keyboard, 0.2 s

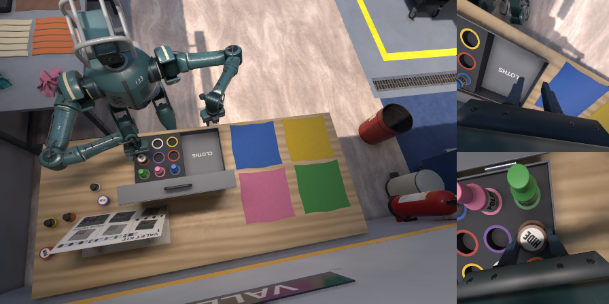R -337 1209 355, 7 97 -25, -97 0 -25, 50. L 24 1082 519, 0 100 -2, 91 1 40, 36. Base. Camera 1287, 9 94 32, 99 -10 0

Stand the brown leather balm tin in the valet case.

R> f8 x5
